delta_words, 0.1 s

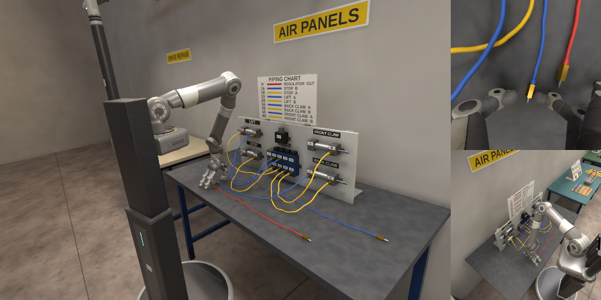R -113 692 1449, 0 100 0, -77 0 -64, 24, tips 0 -25 158, 30 125 157, 0 23 160, -30 123 159. Base. Camera 701, -3 31 95, 100 10 0

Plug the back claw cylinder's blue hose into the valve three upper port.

R right 5 up 3 away 3 tipaway 0 close 1t500500500i500499501m500500500r500502498 B500500500
